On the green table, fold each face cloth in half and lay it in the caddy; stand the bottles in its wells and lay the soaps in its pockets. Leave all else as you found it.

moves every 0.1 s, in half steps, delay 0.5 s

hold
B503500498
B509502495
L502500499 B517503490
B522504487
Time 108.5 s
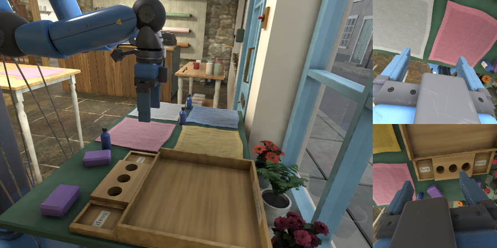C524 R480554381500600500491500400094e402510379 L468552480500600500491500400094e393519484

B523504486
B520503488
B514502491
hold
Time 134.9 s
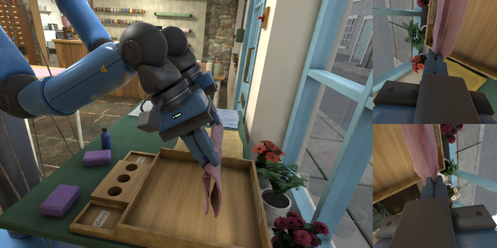C524 R517559333554584492583446486008e416540361 L525559381554584491417555513004e434524438

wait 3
R499504498 L498502501
R499510498 L498508501
R498518501 L500518500
R498524501 L499526503
R496532502 L496532502
R496536500 L496536502
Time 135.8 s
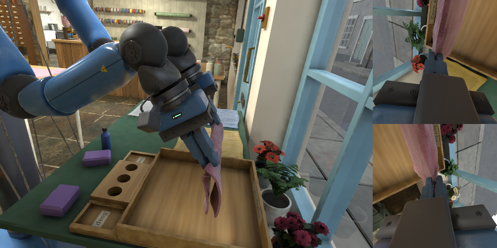C524 R517559333554584492583445486008e416540361 L525559381554584491417555513004e434524438

R494538501 L494538501
R491538500 L490538502
R487534502 L488534503500500500500
R482530504498500501500 L484530503501500502500
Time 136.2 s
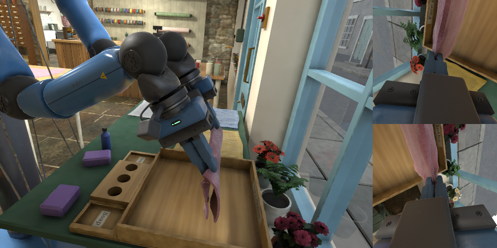C524 R517563333554584492583446486008e414541361 L525563381554584491417555513004e433525438

R474526506499500503500 L474528506
R467526505 L466526507501500502500
R462526505502500504500 L463524506500500504500
R461524507500500504500 L463524506500500504500
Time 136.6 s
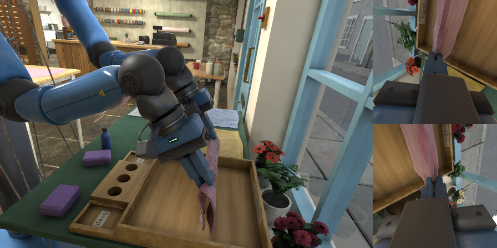C524 R516571333554584492583446486008e411543362 L524571381554584491417555513004e432527439

R463526506500500504500 L464526508502500504500
R468528506501500506500 L466528507503500505500
R468528506501500506500 L468528506501500506500
R467526505501500506500 L468528506501500506500
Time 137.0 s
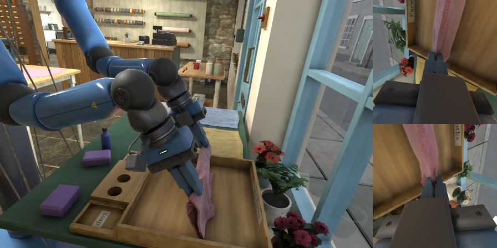C524 R511578334553585492583447486008e406547363 L518578382553585491417553514004e428531441

R467528505502500508500 L466528507502500508500
R468526506502500508500 L465526506502500508500
R465526506501500506500 L466526507502498508500
R465526506501500506500 L466526507502498508500
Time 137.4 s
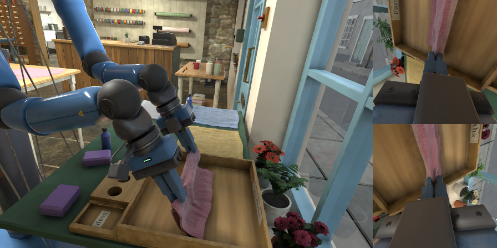C524 R502584335549587492586451486008e399550366 L510584384549587492414549514004e422537444

R465524506502500508500 L466524507501500506500
R467522505502500508500 L466522507501500506500
R471518505501500506500 L471518505503500505500
R476514505500500504500 L478516504503500505500
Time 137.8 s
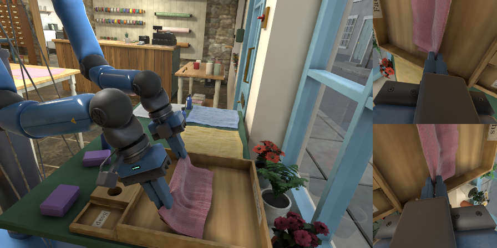C524 R495590336545589493588455486008e395552367 L503590385544589492412545515004e420539445

R483510501 L484510503
R489506501499500503500 L490504502499500503500
R496502500
L499502503501500502500
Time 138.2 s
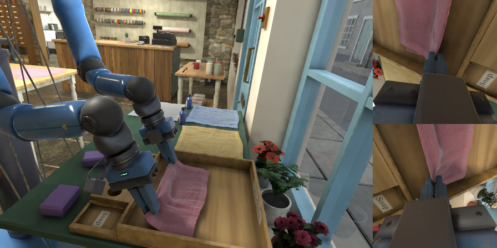C524 R488595337540592494590460485008e390554368 L496595386540591493410541514004e416542447

hold
hold
R500500500501500502524 L500498500500500500528
hold
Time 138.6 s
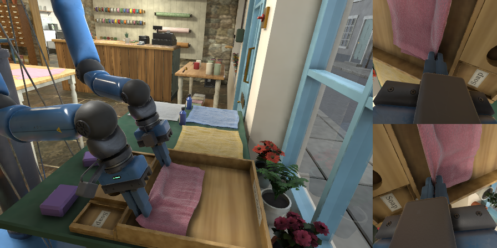C524 R484598338538592494591462485008e388555369 L492597386538592493409538515004e414543448

R500498500500500500500
hold
hold
hold
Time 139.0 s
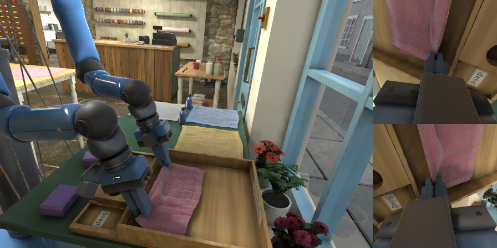C524 R484598338537592494591462485008e388555369 L492598386537593494409538515004e414543448

hold
hold
R498494501 L498494501
R498488501 L498488501501500502500
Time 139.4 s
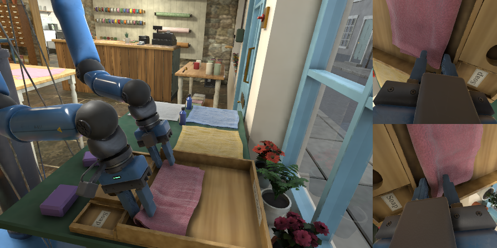C524 R484598338537593494592462485032e388555369 L492598387537593494409538515032e414543448

R496478500501500502500 L496478500
R494466501502500504500 L494466501502500504500
R492460502500500504500 L492460502500500504500
R492458502500500504500 L492458502500500504500
R493458503501500506500 L491458504503500505500
R492458506503500505500 L492458506503500505500
